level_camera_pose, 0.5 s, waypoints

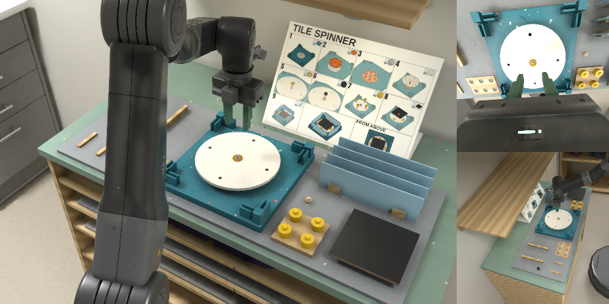R 13 710 945, 0 100 0, 85 0 -53, 38. Base. Camera 888, -1 65 76, 100 1 0
R503678486500600500585500447038 B500500500

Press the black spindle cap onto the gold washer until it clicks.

B500519503
